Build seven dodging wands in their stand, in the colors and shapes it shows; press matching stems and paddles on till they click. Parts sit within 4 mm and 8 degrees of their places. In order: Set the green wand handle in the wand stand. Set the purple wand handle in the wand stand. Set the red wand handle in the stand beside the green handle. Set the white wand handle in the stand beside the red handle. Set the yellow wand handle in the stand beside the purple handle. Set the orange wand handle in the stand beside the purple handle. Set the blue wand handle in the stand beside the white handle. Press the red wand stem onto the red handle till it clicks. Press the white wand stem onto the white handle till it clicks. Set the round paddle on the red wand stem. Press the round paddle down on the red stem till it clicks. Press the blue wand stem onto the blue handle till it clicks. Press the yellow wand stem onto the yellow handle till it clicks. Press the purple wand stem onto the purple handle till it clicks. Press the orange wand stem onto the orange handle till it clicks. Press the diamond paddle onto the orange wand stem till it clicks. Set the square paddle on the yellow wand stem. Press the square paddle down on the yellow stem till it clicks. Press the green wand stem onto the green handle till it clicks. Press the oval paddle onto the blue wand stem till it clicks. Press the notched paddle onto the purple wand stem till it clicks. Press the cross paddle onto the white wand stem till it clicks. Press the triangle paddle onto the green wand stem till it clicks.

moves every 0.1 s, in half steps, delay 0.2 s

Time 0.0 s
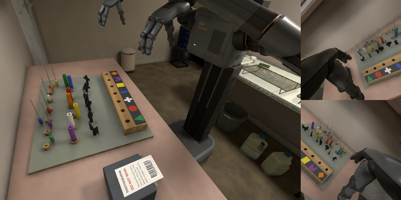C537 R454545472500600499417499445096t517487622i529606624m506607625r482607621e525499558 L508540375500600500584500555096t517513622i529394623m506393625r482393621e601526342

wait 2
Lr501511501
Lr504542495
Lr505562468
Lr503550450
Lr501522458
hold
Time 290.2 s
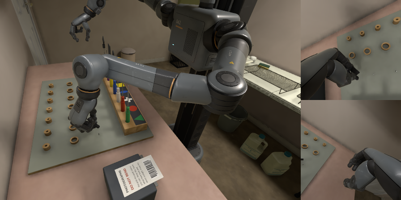C537 R408572477500600499405500468035t516521623i526573625m506572625r487540566e491513550 L455603347528591530563459566000t517462622i524449624m506450623r487460562e547549328

L501400522492512509500m500516491r500499498
L500416555487518514500
L498430580484522517500
L499440593485524520500r500499499
L498446600487524520500e482482507
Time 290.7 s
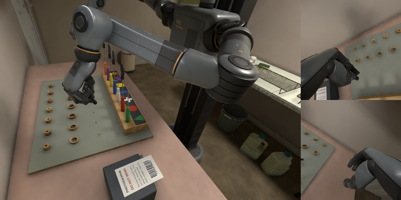C537 R408572476500600499405500468035t516521623i526573625m506572625r487540566e491513550 L455576352523595521571469563000t517463622i524449625m506450623r487459558e547539327

L498452600487522520500
L498454600489522521500
L498456600491524522500
L498458600491522520500
L498460600493518517500
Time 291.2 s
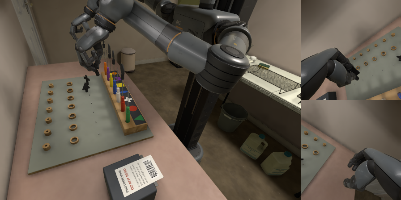C537 R408572477500600499405500468035t516521623i526573625m506572625r487540566e491514550 L454562378507600504587492548000t517463622i524449625m506450624r487458557e540535330

L498462601494512513500
L498464601499506508500e442472549
L496466601500504504500
L495468602
L496474605e445456572
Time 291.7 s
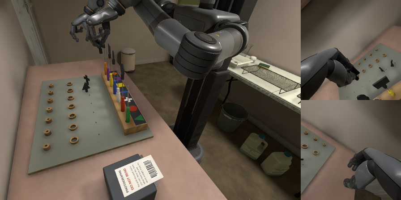C537 R408571477500600499405500468035t516521623i526573625m506572625r487540566e491513550 L453551405493600498593507535000t517463622i524450625m506450624r487458557e527531340

L496480605e453448573
L499502584e466472559
L499540548e481504533
L499560517
L499556502
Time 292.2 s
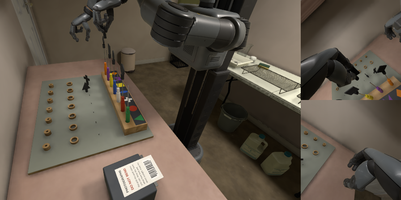C537 R408572477500600499405500468035t516521623i526573625m506572625r487540566e491513550 L452546432492600498594508534000t517463622i524450625m506450624r487458557e513521358

L501536498
L502516501
hold
hold
hold
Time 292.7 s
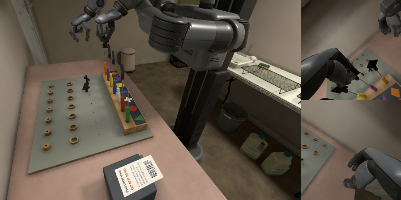C537 R408572477500600499405500468035t516521623i526573625m506572625r487540566e491514550 L451557434492600498594508534000t517463622i524450625m506450624r487458557e512526359

L501502498498500504500
L503508499495502511500
L502510501494502515500
L502510501494500515500
L502512501496500509500
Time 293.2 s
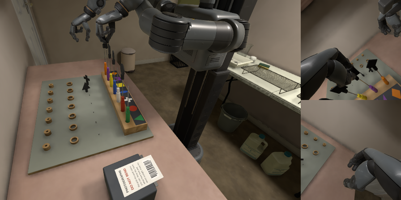C537 R408572477500600499405500468035t516521623i526573625m506572625r487540566e491514550 L452558434488599497593512533000t517463622i524450625m506450624r487458557e512526358

L502512501
L500512500
L500516500t506466482i498521489m500515491r500499499
L500520500
L500526500
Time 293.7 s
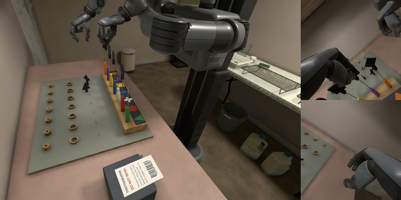C537 R408571477500600499405500468035t516521623i526573625m506572625r487540566e491514550 L452560435481598494592520533000t517462622i524449625m506450623r487458557e512527358

L498530499
L499534497i498520489m500516489
L496502498501500498500
L496500498499500497500
hold
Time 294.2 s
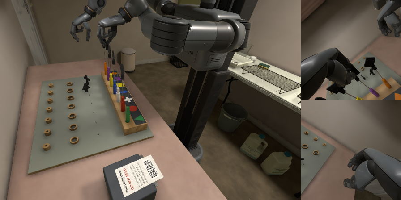C537 R409571477500600499405499468035t516521623i526573625m506572625r487540566e491514550 L452561435480598494592521533000t517461622i524448625m506449624r486457556e512528358

hold
hold
hold
hold
L500484500
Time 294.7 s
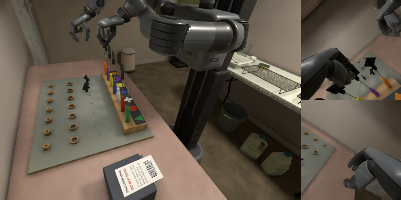C537 R408571477500600499405500468035t516521623i526573625m506572625r487540566e491514550 L451561435481598494592520533000t517461622i524448625m506449624r486457556e512527358

L500472500
L503478499
L503492499
hold
hold
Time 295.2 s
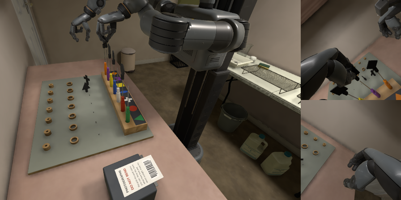C537 R408572477500600499405500468035t516521623i526573625m506572625r487540566e491514550 L452557435481598494592520533000t517461622i524448625m506449624r486457556e512526358

hold
L502504501498500504500
L504510502494502508500
L504512502493502510500
L502512501493500510500
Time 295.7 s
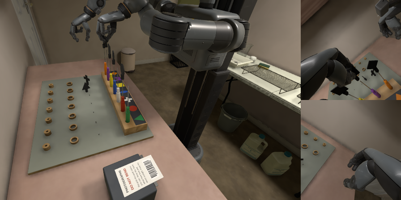C537 R408572477500600499405500468035t516521623i526573625m506572625r487540566e491514550 L452557435480598494592521533000t517461622i524448625m506449624r486457556e512526358

L500512500495500507500
L500512500
L502512501
L502512501
L500512500
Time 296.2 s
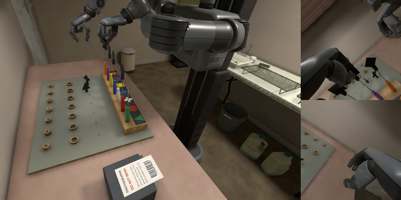C537 R408572477500600499405500468035t516521623i526573625m506572625r487540566e491514550 L452560435473596489591529531000t517461622i524448625m506449624r486457556e512527359

L501512498
L501510498
L500510500
L500512500
L500518500e500500500
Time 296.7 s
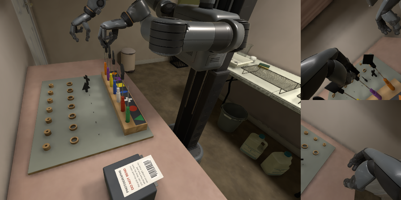C537 R408572477500600499405500468035t516521623i526573625m506572625r487540566e491514550 L452563435473596489591529531000t517461622i524448625m506449624r486457556e512528359

L501522498
L499524497
L499528497
L498534499
L496502498501500498500
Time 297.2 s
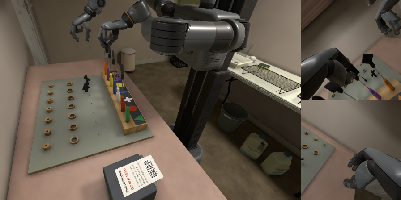C537 R408571477500600499405499468035t516521623i526573625m506572625r487540566e491514550 L452564435472595489590530531000t517461621i524448625m506449623r486457556e512528359

hold
hold
hold
hold
hold
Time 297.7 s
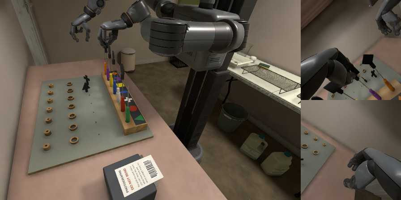C537 R408572477500600499405500468035t516521623i526573625m506572625r487540566e491514550 L452564435473596490590529531000t517460621i524447625m506449623r486457556e512528359

L500502500499500497500t503475489i499517493m500513493
L500500500t501491497i500506498m500505498
Lt500501500i500499500m500499500
L502502501498500499500
Lt500501499i500499499m500499499
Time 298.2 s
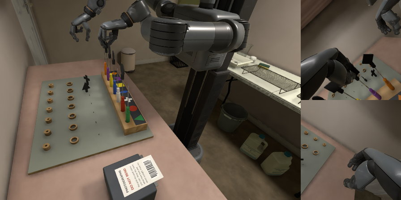C537 R408572477500600499405500468035t516521623i526573625m506572625r487540566e491514550 L452564435474596489591528531000t517461622i524447625m506448624r486457556e512528359

Lt500502499i500498499m500498499
Lt500506501i501493500m500493500r500501502
Lt500509502i501490500m500491501r500501505
Lt500506502i501494500r500501505
Lt500502501r500501505
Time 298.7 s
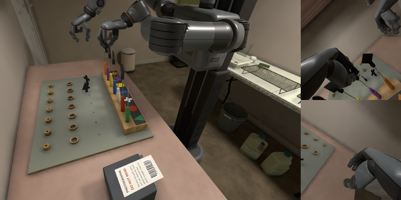C537 R408572477500600499405500468035t516521623i526573625m506572625r487540566e491514550 L452564435474596489591528531005t517465621i524443625m506444623r486457557e512528359

Rt500499500m500501500 L501498498t499501500i500499500m500497500r500501505
Rt500498500i500502500m500502500 L501478498t500506500i501493500m500492500r500501504
L501450498t500508500i501491500m500491500r500501503
L507432479501496498500
L513426449502492496500e524462465
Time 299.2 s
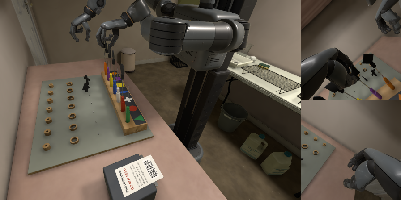C537 R408572477500600499405500468036t516521623i526573625m506573625r487540566e491514550 L452562435474596489591528531022t517472623i525434625m506434624r487459565e512527359

L520436424502492496500e545446441
L525452406502490494500e556460431
L526466398502490494500e563482429
L526474398502490494500
L527480396502490494500
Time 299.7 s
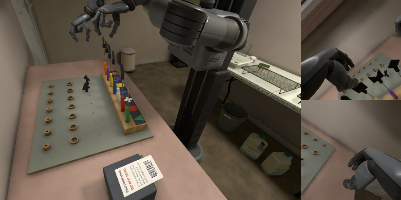C537 R408572477500600499405500468038t516520623i526574625m506574625r487540566e491513550 L456545420477597489589525537034t517478623i526427625m506428624r487460566e520518348

R500500500 L527486396502490494500
R507502479502498496500 L526488394502490494500
R515508450504494491500 L528490394502490494500e588498453
R521514422506490485500 L526494394502488494500e589496460
R526522404508488482500 L525498396502488494500e590496467
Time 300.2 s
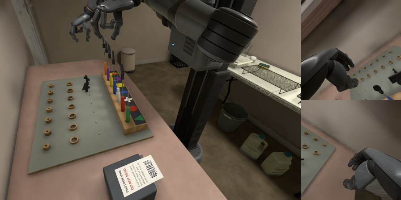C537 R409572475501600500406501467038t516520623i526574625m506574625r487540566e490514550 L464540391483598490587520545034t517478623i526427625m506428624r487460566e541519331

R528528394509486480500 L526500394502490494500e590504473
R529536397509486478500 L528502394502490494500e587506481
R528544401511488481500 L528504394504490495500e590496489
R527554407510488482500 L527506396504490495500
R522564423511486481500 L527508396502490496500
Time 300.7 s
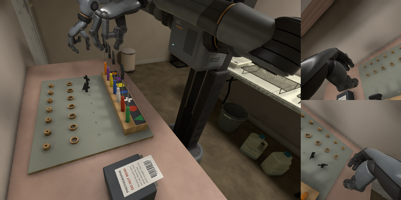C537 R416578450518598508412520457038t516520623i526575625m506574625r487540566e472522535 L471539362488599491583514554034t517478623i526427625m506428624r487460566e566519322

R516574442511486481500 L527510396502490496500
R509568465508490486500 L527516396504490495500
R504556486506494492500 L525518396504490495500
R501532498 L527522396503490497500
L528526399503490497500
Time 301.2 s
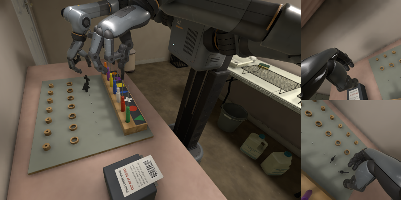C537 R422596432533592521422539451038t516520623i526575625m506574625r487540566e461532515 L479542334493600494578509562034t517478623i526427625m506428624r487460566e587515323

L528534401503488497500
R500500500 L526542404503488497500
L523556412503490497500
L518566423503490497500
L515568445502490496500
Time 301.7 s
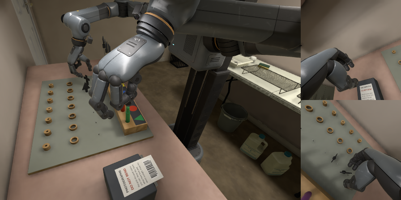C537 R422600432534592522423540450038t516520623i526575625m506574625r487540566e461534514 L486551307497600498571504570034t517478623i526427625m506428624r487460566e597513326

L509564469502492496500
L504544486
L499518497
hold
hold
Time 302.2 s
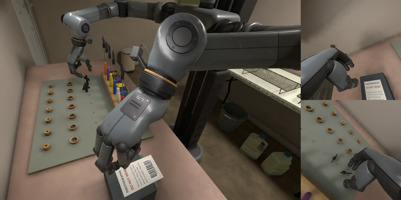C537 R422600432534592522423540450038t516520623i526575625m506574625r487540566e461534514 L489567294500600501566500575034t517478623i526427625m506428624r487460566e597515325

R500514500t501501500i500499500m500499500
R500530500500498500500t501505500i500495500m500495500
R502536501t500505500
R502530501t500504500i500495500m500495500
R502524501t500503500i500495500m500495500
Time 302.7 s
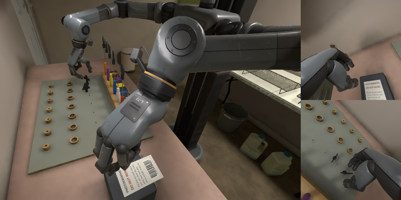C537 R422603432534592522423540450035t517521623i526573625m506573625r487540566e461535514 L489568294500600500566500575034t517478623i526427625m506428624r487460566e597515325

R500516500t500503500i500495500m500495500
R500508500t500503500i499495500m500495500
Rt500504500i499495500m500495500
Rt500504500i499495500m500495500
Rt500504500i499494500m500495500
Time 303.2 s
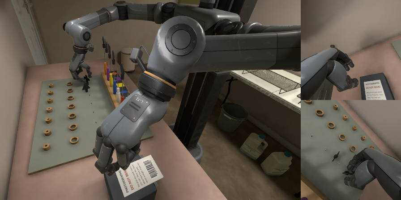C537 R422609432534592522424540450021t517527623i525565625m506564625r487540566e461537513 L489568294500600500566500575034t517478623i526427625m506428624r487460566e597515325

Rt500504500i499494500m500495500
R500500500t500504500i499494500m500495500
Rt500504500i499494500m500495500
Rt500504500m500495500
Rt500502500
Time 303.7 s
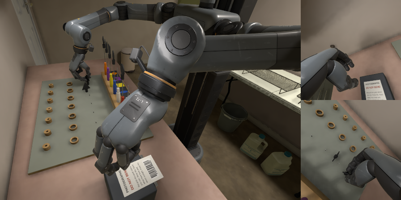C537 R422609432534592522423540450007t517533623i524556625m506556625r487540566e461537513 L489568294500600500566500575034t517478623i526427625m506428624r487460566e597515325

Rt501514495i499492496m500494496r500500499
Rt503528487i499484492m500488492r500500497
Rt505537480i498480490m500484489
R500496500t505534481i498480490r500500497
R500470500t506534481i498479489m500484490r500500497
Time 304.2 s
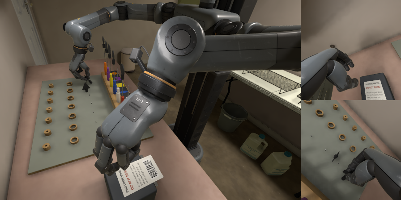C537 R422609432534592522423540450000t517538623i524552624m506552624r487540565e461537513 L489568294500600500566500575034t517478623i526427625m506428624r487460566e597515325

R500436500r500500497
R502408501496502505500r500500497
R506394501493504510500
R515388491488506517500r500501497
R525392482487510520500
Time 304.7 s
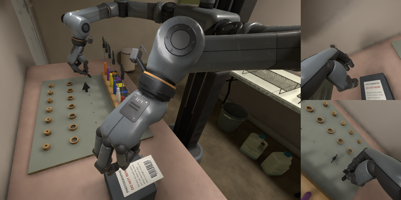C537 R422597432533592520423539450000t517539622i524552625m506551623r487540560e461532515 L489568294500600500566500575034t517478623i526427625m506428624r487460566e597515325

R538400473486510522500
R547408461487510525500r500501499
R558418451487510525500e504456491
R565426445487510525500
R572438439489510521500
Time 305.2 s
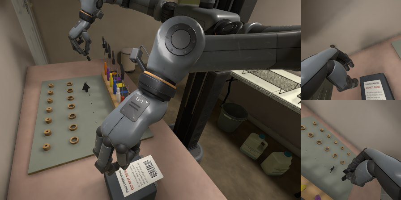C537 R429569426515599507413516453000t517539622i524552625m506551623r487542557e464521521 L489568294500600500566500575034t517478623i526427625m506428624r487460566e597515325

R575446437489508519500
R577456433494506515500 L500500500
R580464430496504509500
R581474428
R581482428
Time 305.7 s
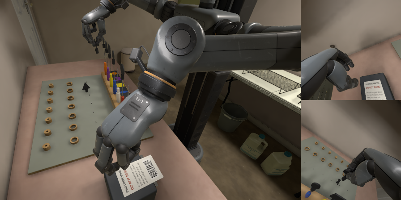C537 R448552409495600497408494460000t517539622i524552625m506551623r487542557e462512509 L489568294500600500566500575034t517478623i526427625m506428624r487460566e597516325

R575496432
R565510441500500500500
R543524462
R521530481
R506522496
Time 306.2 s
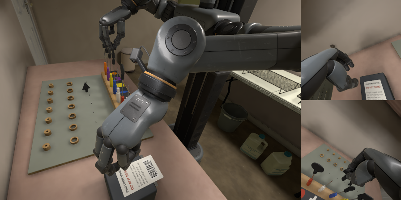C537 R469549390493600496408493461000t517539622i524552625m506551623r487542557e462507485 L489568294500600500566500575034t517478623i526427625m506428624r487460566e597516325

hold
hold
hold
R501500498499500502500
R502504501497498503500
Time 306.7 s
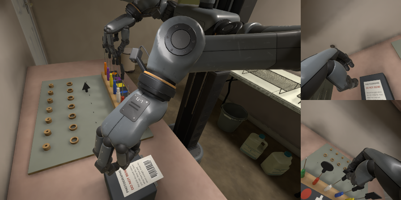C537 R472554388493600496408492461000t517539622i524552625m506551623r487542557e462508482 L489568294500600500566500575034t517478623i526427625m506428624r487460566e597516325

R504508502496494505500
R501512503495494507500
R501512503495494507500
R502512501
R500512500
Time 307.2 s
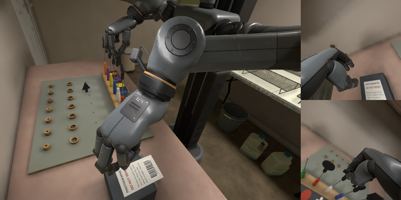C537 R472555388490599493410488459000t517539622i524552625m506551623r487542557e461509483 L489568294500600500566500575034t517478623i526427625m506428624r487460566e597516325

R500512500
R500510500
R500510500t507533482i498478489m500484491r500501499
R502512501
R502512501
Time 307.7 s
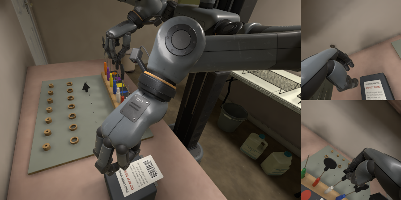C537 R472558388489599492411486457000t517539622i524552625m506551623r487542557e461510483 L489568294500600500566500575034t517478623i526427625m506428624r487460566e597516325

R500510500
R499512502
R499518502
R497522501
R498524499
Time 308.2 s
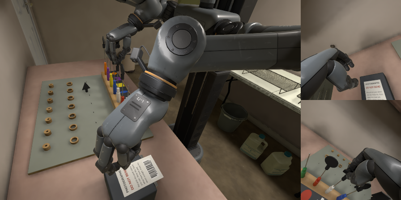C537 R472560388488599491411486458000t517539622i524552625m506551624r486543556e461511483 L489567294500600500566500575034t517478623i526427625m506428624r487460566e597515325

R498528499501500498500t505534481i498479489m500484489
R497534501
R496502500
R496500500
hold
